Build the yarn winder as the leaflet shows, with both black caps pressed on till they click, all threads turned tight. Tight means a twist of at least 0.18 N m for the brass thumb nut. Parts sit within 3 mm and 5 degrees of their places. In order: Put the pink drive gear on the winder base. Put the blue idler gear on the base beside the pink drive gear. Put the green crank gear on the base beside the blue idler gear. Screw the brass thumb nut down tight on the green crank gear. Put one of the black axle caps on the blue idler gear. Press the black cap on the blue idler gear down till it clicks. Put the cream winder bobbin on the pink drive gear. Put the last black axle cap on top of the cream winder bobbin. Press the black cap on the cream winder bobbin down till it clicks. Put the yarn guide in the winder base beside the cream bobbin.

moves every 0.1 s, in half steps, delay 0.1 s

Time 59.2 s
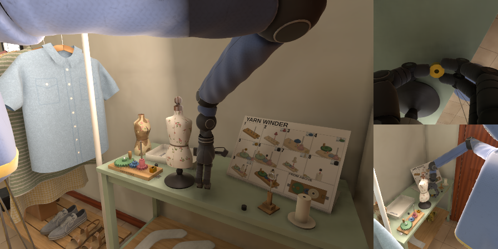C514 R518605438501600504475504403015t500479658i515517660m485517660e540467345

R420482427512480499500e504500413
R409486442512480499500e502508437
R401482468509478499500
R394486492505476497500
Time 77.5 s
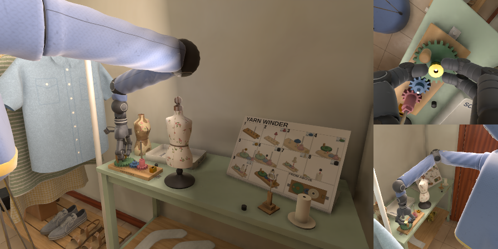C514 R419600497500600500491500600025t500474659i515520659m485524661e495483429

R500498500500398500500t500501500i500502501
R500498500500398500500
R500496500500400500500e493460507
R500498500500400500500
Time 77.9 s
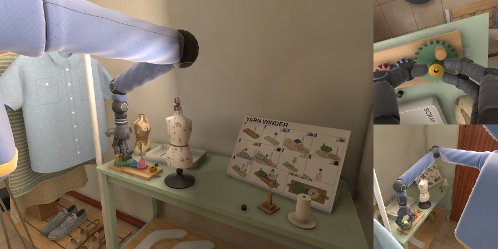C514 R420600497500600499420500560026t500475659i515524660m485524660e494473432

R500496503500400500500
R498500501500402500500e495480506
R500498500500408500500
R500498500500410500500
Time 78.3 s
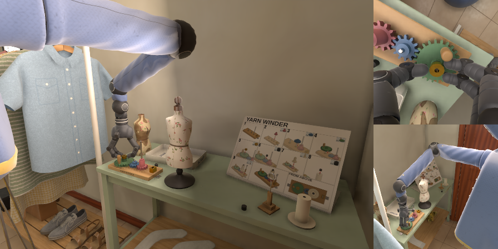C514 R420600498500600499400500502026t500475659i515524660m485524660e492467433

R498496501500406500500
R497498502500400500500
R496498501500396500500
R497498502501396502500e479456512
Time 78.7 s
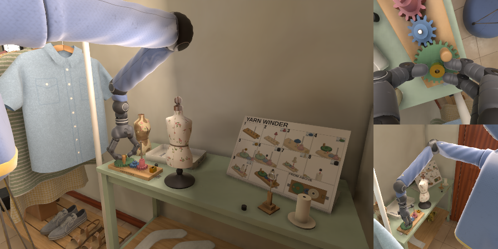C514 R420600498500600499423500437026t500475659i515524660m485524660e490461435

R498498501500396500500
R498496501502394499500
R496498501500394500500e475458513
R496498501500394500500
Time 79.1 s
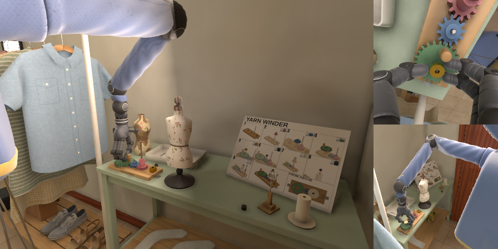C514 R420600498500600499498499400026t500475659i515524660m485524660e483449439

R496498501500394500500e464452516
R494498499501396502500
R496496501501396502500
R497498500500394500500e462460515
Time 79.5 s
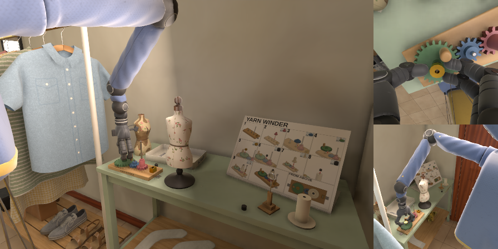C514 R420600499500600500561500421026t500475659i515524660m485524660e477441441

R496498498500392500500
R494496499500390500500e448454517
R496498498500392500500
R498498497500390500500
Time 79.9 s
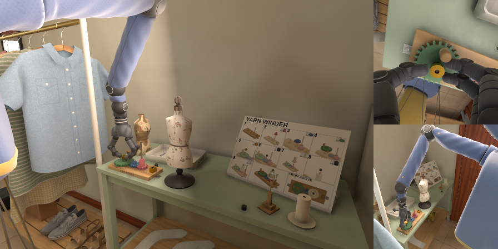C514 R419600499500600500599500487026t500475659i515524660m485524660e468431444

R497498495501390502500e446462514
R498498497501390502500
R498498497500416500500
R499498498500460500500
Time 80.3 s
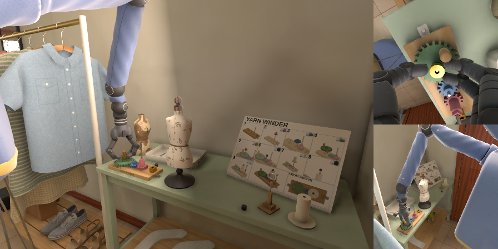C514 R419600498500600500576500565026t500475659i515524660m485524660e453421448

hold
hold
Rt500501500i500499500m500499500
Rt500505500i500495500m500494500e512510499
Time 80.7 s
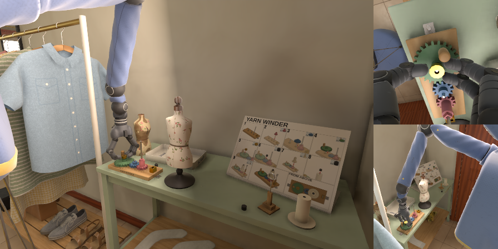C514 R419600498500600500573500569026t500475659i515524660m485524660e453421448

R497498500500502500500e522516496
Rt500504500i500495500m500494500e527520496
R499498498500502500500t500499500i500494500m500499500e528522495
Rt500501498i500498498m500497498e527522496
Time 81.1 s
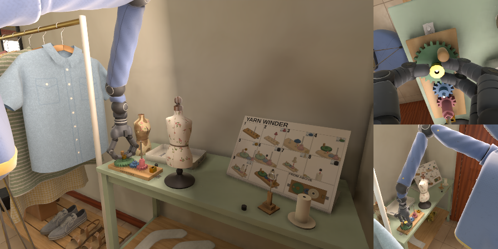C514 R419600498500600500573500568018t500478659i515519661m485520661e456423447

R497498500500508500500t500507495i500494497m500492496e534528493
R496498501500542500500t500513493i500492495m500489494e551544488
R498498501499576498500t500512494
R500496503499596498500t500512494i500492496m500489494
